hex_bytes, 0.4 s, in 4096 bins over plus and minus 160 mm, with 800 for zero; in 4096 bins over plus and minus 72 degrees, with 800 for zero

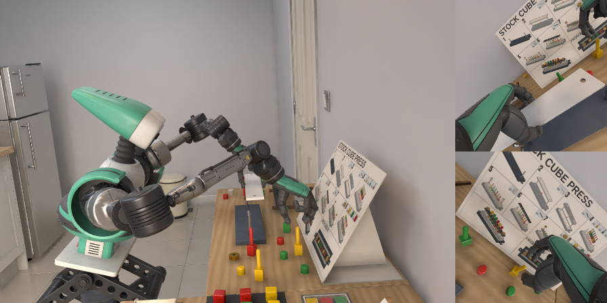R 158 440 1132, 0 100 0, 100 0 7, 32, tips 15 23 124, 24 70 125, 6 70 125, -10 40 66, -21 39 59. L 57 413 1405, 0 100 0, -100 0 2, 48, tips 16 -15 125, 24 -78 125, 6 -78 125, -10 -43 56, -22 -42 51. Base. Camera 544, -1 21 98, 100 7 0

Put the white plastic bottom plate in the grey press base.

800800800800800800A9880080080080080080080080080080080080080080080095490087F8077FB7EFA72800800800800800800800800800800800800800800800800800800
